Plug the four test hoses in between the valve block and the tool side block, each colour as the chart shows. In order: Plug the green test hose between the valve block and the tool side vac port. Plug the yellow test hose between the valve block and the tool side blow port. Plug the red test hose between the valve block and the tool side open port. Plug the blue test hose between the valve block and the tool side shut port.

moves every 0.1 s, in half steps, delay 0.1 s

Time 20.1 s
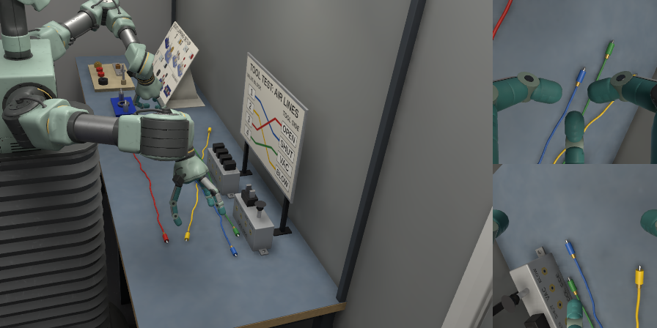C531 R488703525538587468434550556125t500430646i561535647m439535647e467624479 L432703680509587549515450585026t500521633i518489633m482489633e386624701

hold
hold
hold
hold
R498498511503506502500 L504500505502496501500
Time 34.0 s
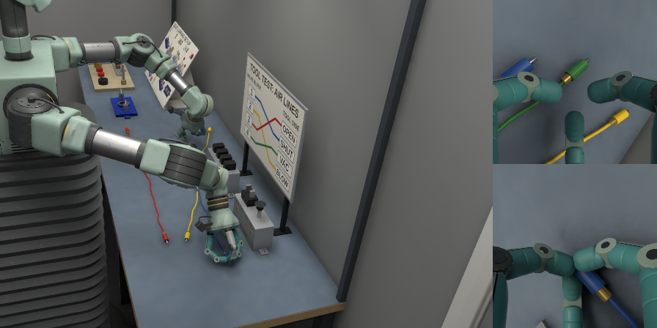C531 R508741517525577441470564571006t500492629i511502630m487505632e475653498 L463734694478577560473436572026t500521633i518490633m482489633e419650678

R460496430500538500500t500497503i500504503m503501501
R460498433500538500500m503502501e487504458
R466498442500532500500i500505503m504502500e486512460
R472500455499524502500t500494501i503507502m500503499e485516464
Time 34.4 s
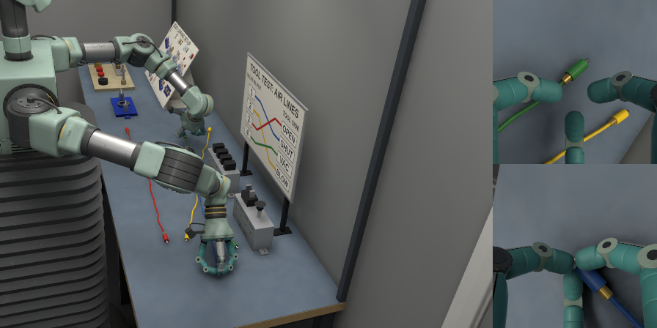C531 R501741505511577437486564576009t500489632i512504632m487506634e473651491 L463734694478577560473436572026t500521633i518490633m482489633e419650678

R484498473500514500500t500490500i508509500m495505498e492512480
R492498487t500491500i508509500m493505498e498508496
Ri506504499m494503499
Ri501499499m497500500
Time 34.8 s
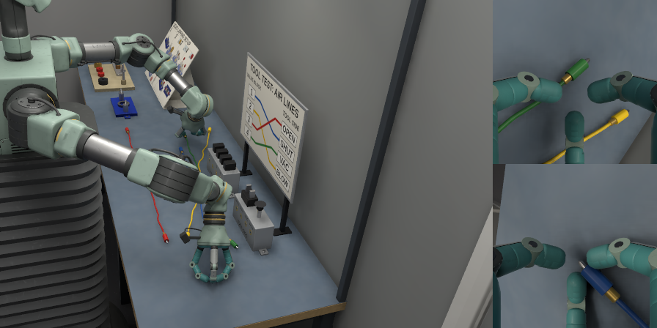C531 R498741499504577436495564577024t500481632i517512633m484511632e471653485 L463734694478577560473436572026t500521633i518490633m482489633e419650678

R497498501i499497499
R497496501
R497486505
R496474509
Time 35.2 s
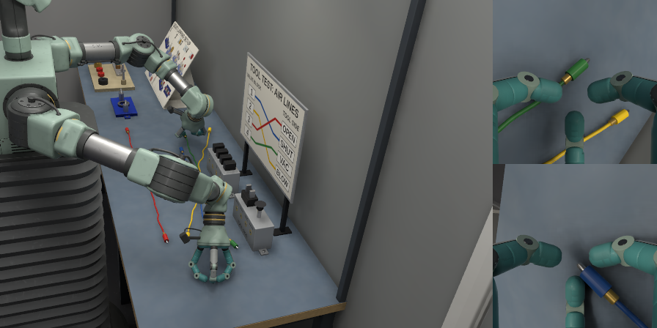C531 R498741499504577436495564577027t500479632i519511633m481511632e471653485 L463734694478577560473436572026t500521633i518490633m482489633e419650678

R497466519500492500500
R496462528500484500500
R498460547500474500500
R499458564500468500500
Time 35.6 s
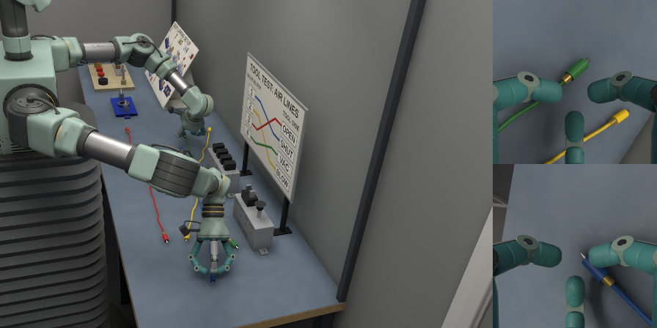C531 R497736502508577437490564576027t500479632i518511632m481511632e471650486 L463734694478577560473436572026t500521633i518490633m482489633e419650678

R502464580498466499500
R502472588498466499500
R505480591500468500500
R506486593500470500500
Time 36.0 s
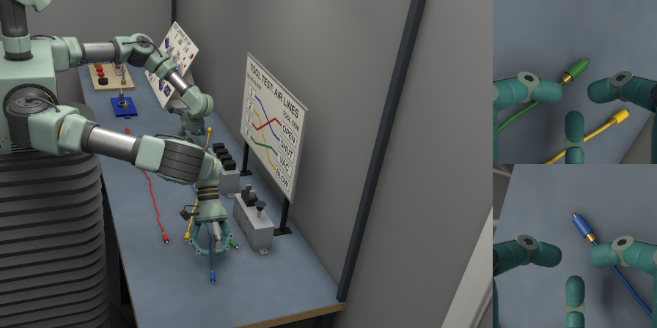C531 R498731516521577439475564573027t500479632i518511632m481511632e474646493 L463734694478577560473436572026t500521633i518490633m482489633e419650678

R506492593500470500500
R509498592500470500500
R511504589500468500500
R514508584500466500500
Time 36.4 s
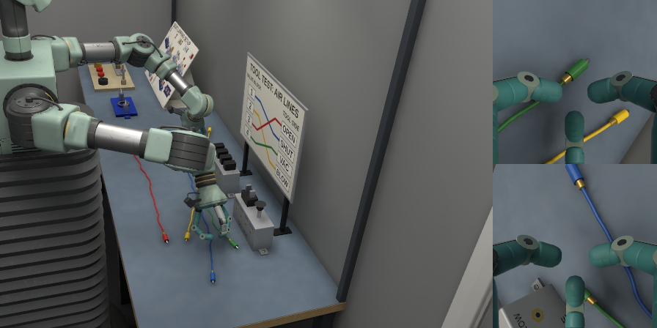C531 R500730530530577443464564568027t500479632i518511632m481511632e476646504 L463734694478577560473436572026t500521633i518490633m482489633e419650678

R517512569501466498500
R516514551501470498500
R514514530501476498500
R512510518500482500500
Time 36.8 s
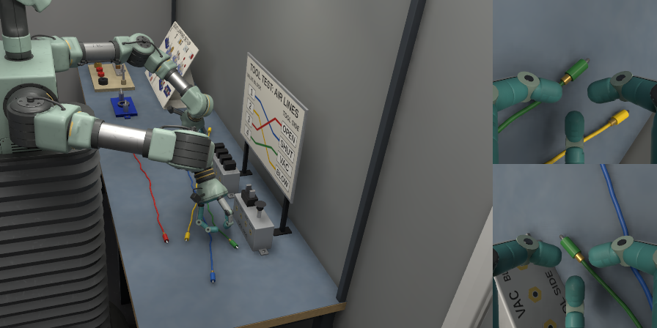C531 R504732544541577451451564558027t500479632i518511632m481511632e477650512 L463734695478577560473436572026t500521633i518490633m482489633e419650678

R506506506
R502502501502494501500
hold
hold
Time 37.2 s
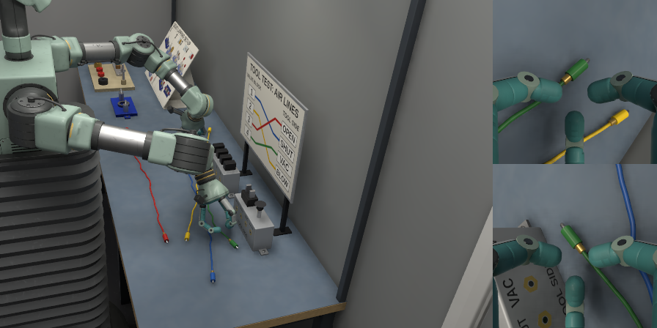C531 R505734546544577454447564555027t500479632i518511632m481511632e477653513 L463734695478577560473436572026t500521633i518490633m482489633e419650678

hold
R506502494 L493504507500502500500
R512510489499500497500 L488512514502506501500
R517520485 L484522521
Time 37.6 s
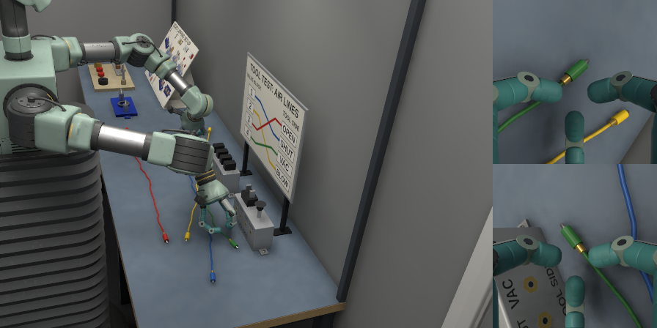C531 R506734545544577454446564555027t500479632i518511632m481511632e477653512 L462734695478577560474436572026t500521633i518490633m482489633e419650678

R518528483 L486526522502506501500
R514528485 L488528518500504500500
R510524488t500504500i497498500m503498500 L491524513t500496500i496502500m504502500
R504518493t500505500i496497500m504498500 L495518508t500495500i495503500m504503500
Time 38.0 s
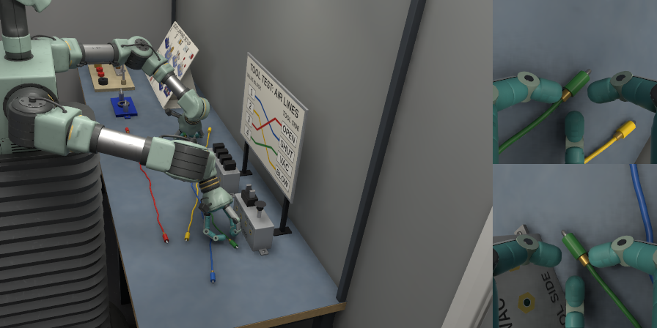C531 R509739543545576454447564555027t500479632i518511632m481511632e476657510 L461739698480576561476435573026t500521633i518490633m482489633e417654680

R502512497m504498500 L495512504m504503500
R499510497t500504500i496497500m504498500 L497508501t500496500i495503500m504503500
R497508498t500503500i496498500m504497500 L498506499t500496500i495503500m505503500
R497506498t500504500i496498500m504497500 L498506499t500496500i495503500
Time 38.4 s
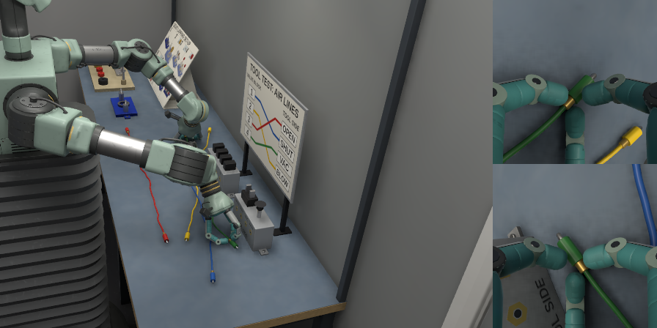C531 R510742542545577454447564555016t500484632i514508633m486508632e476659510 L460742700480576561477435573014t500515633i512493633m487493633e416656680

R498506499t500504500i496498500m504498500 L497506498t500496500i495503500m505502500
R498506499t500504500i495498500m504498500 L496506499t500496500i499500500m503501500
Rt500504500m504498500 Lt500497497i494502495m505502496
R501508498t500502499i496499498m503499498 L497508501t500497497
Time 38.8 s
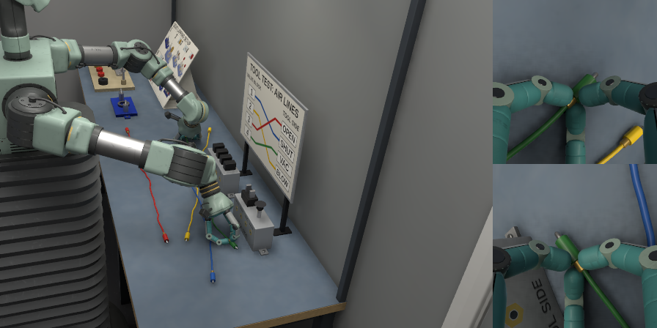C531 R509742542545577454447564555009t500488633i512505633m489505633e475660510 L460742700480576562477435573009t500513633i510495634m489495634e416657679

R501508498t500503497i495498496m504499496
R499508497500502500500 Lm506502496
Rm504499497
Rt500503499i495499497 Li493502495m507502495
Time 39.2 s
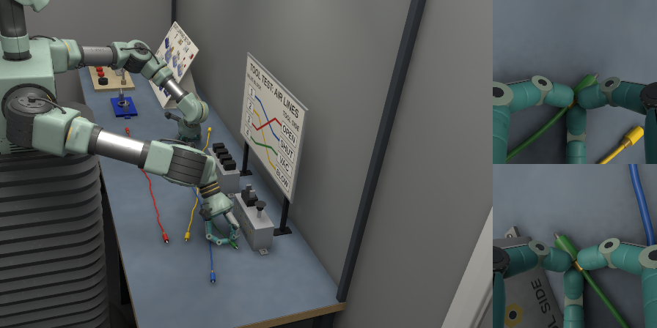C531 R509743542545577454447564555008t500488631i512504632m489505632e475660511 L460743700480576561477436573007t500512631i510496633m489495633e416657679

Lt500497500i492503495m508503495
hold
Lt500496499i490503493m509503493
Li489504493m510504493
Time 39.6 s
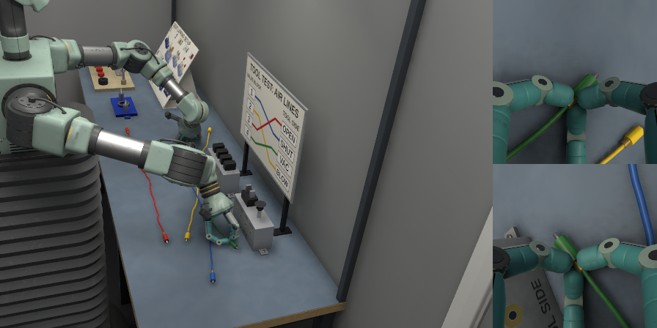C531 R509743542545577454447564556008t500488631i512504632m489505632e475660511 L460743699480576561477436573007t500512631i510496633m489496633e416657679

Lt500495498i488504492m511504492
R499504497 L496504499
R499500497 L496502499i487505490m512505490
R499498497 L497500501t500494498i486505490m513505490
R499496497 L496498499t500493497i486505489m514505489
R493492496i493499497m505498496 L489492498i485506488m514506488
R487484494498498499500 L484484492500502500500t500493497i484506487m515506487
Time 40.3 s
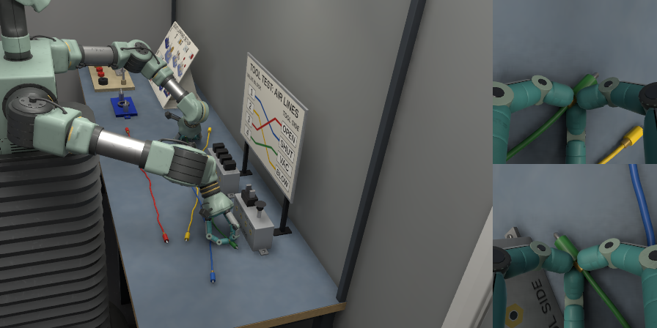C531 R509742542544577454447564556008t500489631i512505632m489505632e475660511 L460742700480576561477436573007t500510630i510495633m489495633e416657679

R477466492498492499500i492498496m507497495 L477466477500510500500i483507486m516507486
R468450491498484499500t500502499i492497494m508497494 L473446461501522498500m517508485
R463440490501472498500i491497494m509497494 L473432435501536498500t500494497i483508487m517508487
R462440489499464497500t500503499i491497493m510497493 L476430413503548499500
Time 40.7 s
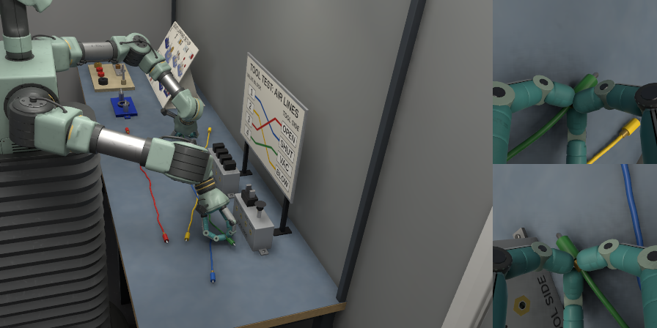C531 R506737541548576456444565552007t500490631i511505632m489505632e476656508 L457737695486576563482435574003t500507629i510496632m490496632e414652683

R465446491499460497500i490496493e495480468 L486434390503554499500t500493496i483508486e515442488
R470454495499460497500t500504498i489496492m511496492e491484451 L493442376503554499500i482508485e527450470
R478464497499460497500i488495491m512496491 L503452368503554499500
R482470498499462497500 L506458363503552499500
